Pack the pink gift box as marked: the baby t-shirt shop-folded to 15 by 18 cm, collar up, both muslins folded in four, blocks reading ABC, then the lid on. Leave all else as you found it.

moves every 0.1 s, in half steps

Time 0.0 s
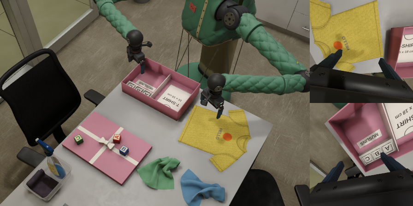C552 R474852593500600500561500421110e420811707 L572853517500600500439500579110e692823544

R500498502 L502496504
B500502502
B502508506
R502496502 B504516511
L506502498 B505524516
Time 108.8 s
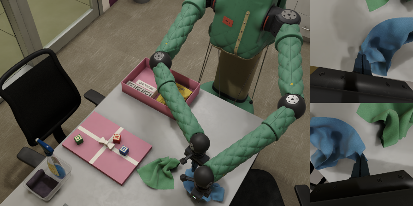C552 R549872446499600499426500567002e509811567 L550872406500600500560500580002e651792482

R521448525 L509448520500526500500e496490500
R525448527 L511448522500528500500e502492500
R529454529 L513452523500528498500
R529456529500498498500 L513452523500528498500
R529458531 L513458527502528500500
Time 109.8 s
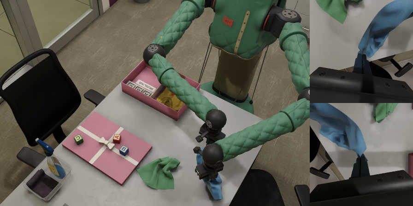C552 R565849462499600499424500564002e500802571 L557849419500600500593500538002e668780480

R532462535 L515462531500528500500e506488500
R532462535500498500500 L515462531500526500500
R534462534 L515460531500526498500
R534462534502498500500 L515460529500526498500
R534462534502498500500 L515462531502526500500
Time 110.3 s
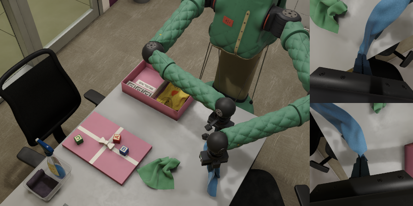C552 R574839470499600499423500563002e499799571 L562839427500600499599500513002e677774481

R534462534500496498500 L515462531502526500500
R534462534 L516462533500526500500
R532462537500498500500 L514462535500524500500e508490502
R534462536 L516462535500524500500
R536464536500496500500e508476494 L516462535500526500500
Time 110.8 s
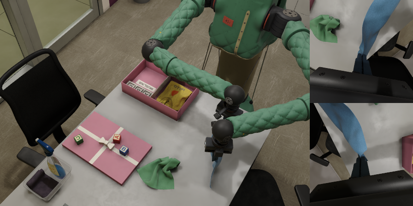C552 R584830479499600499421500561002e499795571 L566830435500600499599500489002e684770481

R536466536 L518464535500524500500
R534464534e508466492 L516466537502522500500
R538464536502498500500 L516464539502524498500
R534466536500496500500 L516466537500524498500
R536470540 L516468539500522500500
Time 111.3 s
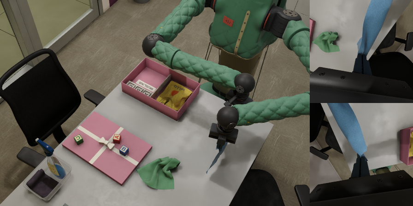C552 R594821489499600499419500559002e499786571 L571821445500600499594500467002e691767483

R534468536500498498500e512474493 L516468539500522500500e508494502
R536468536502496500500e512452495 L516468539500522500500e512490503
R536468538e512460495 L518468539500520500500
R532474535500498500500 L516474535502518500500
R527478529 L512478531502516500500
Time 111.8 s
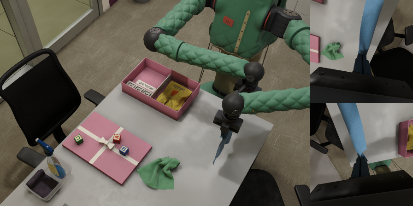C552 R603814498499600499418500557002e501776570 L576814455500600500586500450002e698764484

R519482523500498498500 L507482524500512500500
R515486519 L507486520500510498500
R511488514 L505490514500508498500
R508492510 L502492510
hold
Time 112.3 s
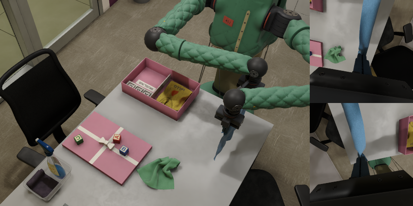C552 R607812501500600499418500557002e502774570 L577812458501600500583499444002e700763485

R502496506 L500494504
R500496504
hold
hold
hold
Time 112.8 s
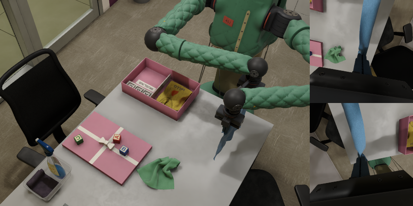C552 R607811501500600499418500557002e502774569 L577812458501600500583499444002e700763485

hold
hold
hold
L496496506
hold
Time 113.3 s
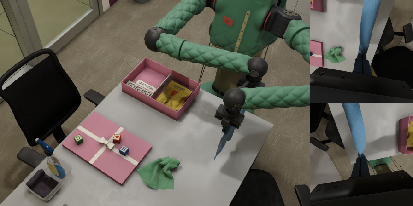C552 R607811501500600499418500557002e502774570 L577811458501600500583500444002e700763485

hold
hold
hold
hold
hold
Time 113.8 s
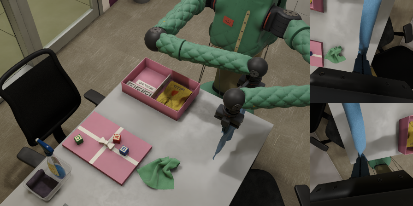C552 R607811501500600499418500557002e502774569 L577811458501600500583500444002e700763485

hold
hold
hold
hold
R500500504 L498498502
R500504504 L498502504
